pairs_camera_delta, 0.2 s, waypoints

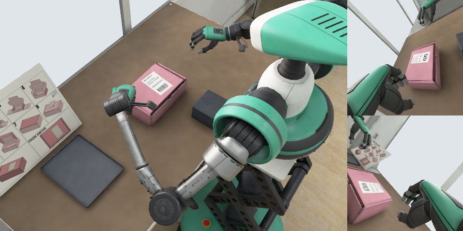R 98 -281 1438, -60 47 65, -80 -37 -47, 23, tips 15 27 124, 21 66 125, 4 66 125, -13 66 121, -28 68 109. L -155 -36 1235, -3 45 89, -4 89 -45, 37, tips 15 -21 125, 21 -72 125, 4 -73 125, -12 -73 121, -28 -75 109. Base. Camera 1164, 3 -59 -80

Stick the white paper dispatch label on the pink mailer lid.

done
